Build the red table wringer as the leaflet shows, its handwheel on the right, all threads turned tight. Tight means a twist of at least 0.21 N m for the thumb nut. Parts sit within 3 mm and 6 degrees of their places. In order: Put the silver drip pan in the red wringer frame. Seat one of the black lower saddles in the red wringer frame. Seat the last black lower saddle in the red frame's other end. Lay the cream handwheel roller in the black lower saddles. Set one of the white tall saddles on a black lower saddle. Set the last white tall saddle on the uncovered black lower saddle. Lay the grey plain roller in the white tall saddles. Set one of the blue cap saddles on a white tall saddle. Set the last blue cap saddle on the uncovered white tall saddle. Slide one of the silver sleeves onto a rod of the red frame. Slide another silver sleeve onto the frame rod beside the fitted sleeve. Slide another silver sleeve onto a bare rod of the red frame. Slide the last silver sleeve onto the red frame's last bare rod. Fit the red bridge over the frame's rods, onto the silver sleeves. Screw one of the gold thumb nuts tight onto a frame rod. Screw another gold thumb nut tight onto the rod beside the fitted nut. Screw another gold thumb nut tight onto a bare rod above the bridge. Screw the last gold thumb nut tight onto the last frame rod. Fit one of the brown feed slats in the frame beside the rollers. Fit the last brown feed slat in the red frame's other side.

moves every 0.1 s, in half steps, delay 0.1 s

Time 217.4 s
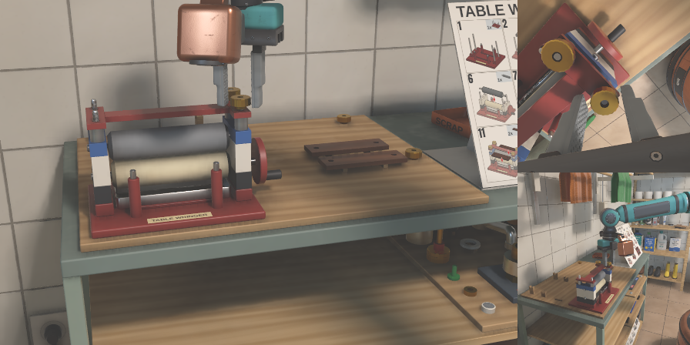C521 R493559468500600500600500497037

R502496498500390500500
R502496499500438500486
R503498499500510500500
R503498499500574500500
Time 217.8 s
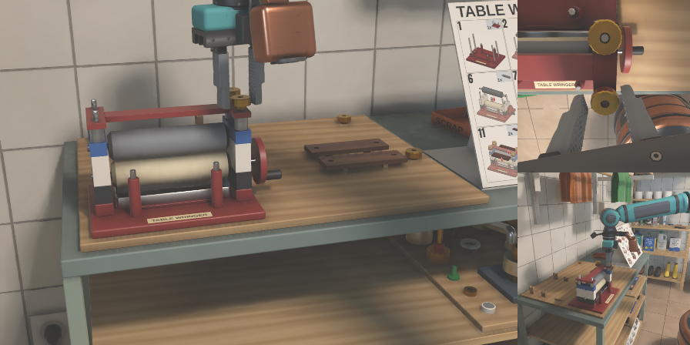C521 R493559468500600500586500551027

R501498498500618500500
R501498498500638500500
R500498498500646500495
R500498498500648500500
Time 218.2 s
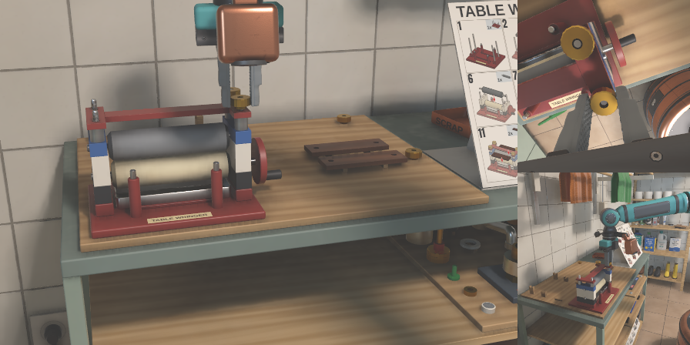C521 R493559468501600500600499492027

R500498498500650502500
R499498498501650502500
R500498500501650502500
R500498500501648501500
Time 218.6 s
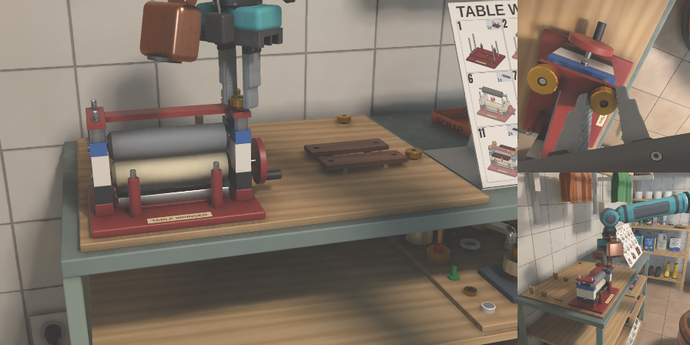C521 R493559468501600500561499421026

R501498498501648503500
R503498499501648503500
R502498498502648502500
R502498500502650500500
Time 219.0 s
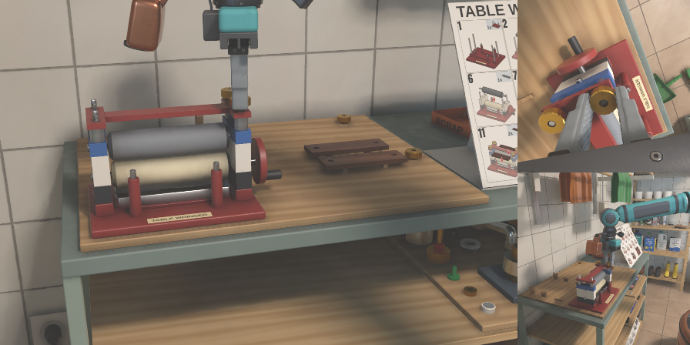C521 R493559468500600499484499401026

R502498499502648499500
R502498499500648500500
R502498499500648500500
R501498498500648500500
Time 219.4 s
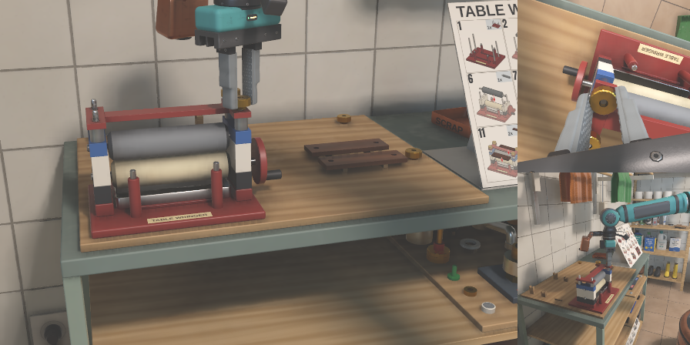C521 R493559468499600500416499445025

R501498498500650500500
R501498498500648500500
R500498498500648500500
R500498498500648500500
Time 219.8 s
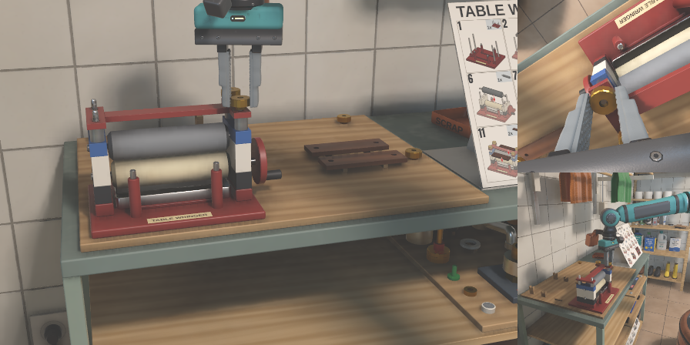C521 R493559468499600500403499525025

R499498498500648500500
R501498497500648500500
R500498497500648500500
R499498497500650500500
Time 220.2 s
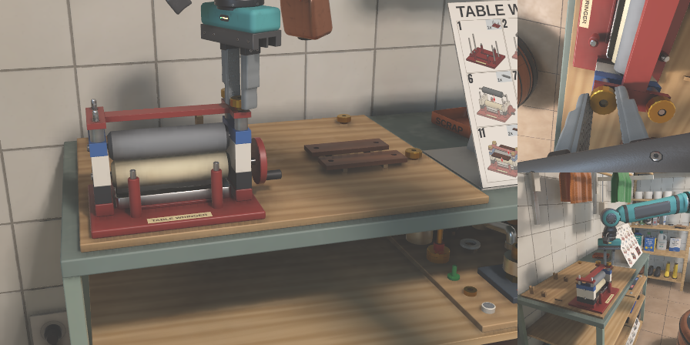C521 R494559468500600501452499588025

R501498498500650500500
R500498500500646500500
R500498500498610500500
R500498500498566500500
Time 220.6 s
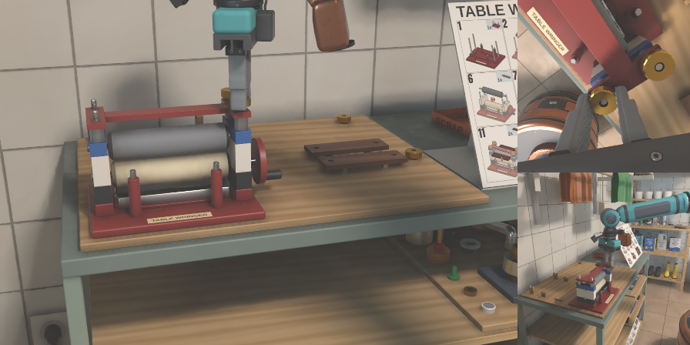C521 R494559468501600501532499595026

hold
hold
hold
R500498500501500502500
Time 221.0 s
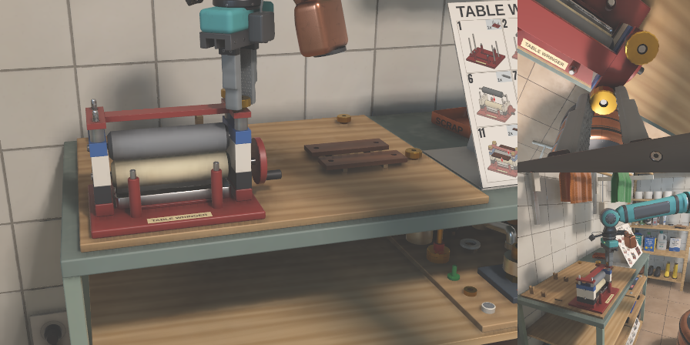C521 R494559468501600500550500587025

hold
hold
R502498499500500500500
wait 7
R500498500501456502511
R500498500501412502500
R500498500501374502500
